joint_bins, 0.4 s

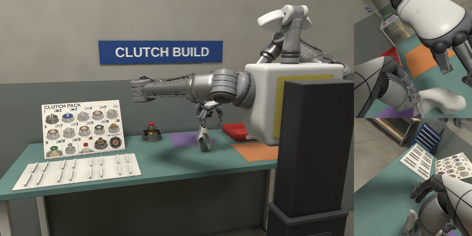R joints 115 29 -121 118 45 -6 61, 468 138 178, 1 0 -100, 0 100 0, 69, tips 12 8 134, 26 94 135, 7 93 136, -11 44 71. L joints 64 59 -58 108 109 -64 -35, 579 148 172, -9 -1 -100, 3 100 -1, 0, tips 17 -43 133, 18 -59 134, 7 -48 68, -11 -47 60. Torso joints 810. Base. Camera -825 635 564, 94 -23 -25, -24 -97 0

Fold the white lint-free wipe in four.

111 156 141 154 116 90 143 169 128 128 128 128 128 128 128 128 128 128 128 128 128 128 128 128 128 128 128 0 128 128 127 128 128 128 128 128 128 128 128 128 128 128 128 128
